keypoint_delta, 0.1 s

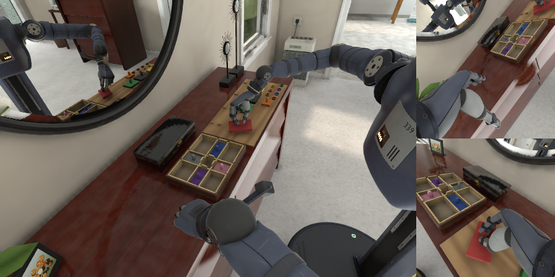R 87 618 820, -2 93 -37, -100 1 7, 7, tips 14 35 124, 24 55 125, 7 58 126, -10 43 56, -22 42 51. L -50 510 262, 0 100 0, 64 0 -77, 96, tips 15 12 123, 21 -106 124, 4 -106 125, -13 -107 122, -28 -104 102. Base. Camera 1461, -6 65 76, 100 9 0

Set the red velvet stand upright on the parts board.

R501510519492485469505485468t501511496i499495498m499493497r500499501l501499500 L500500500 B500500500
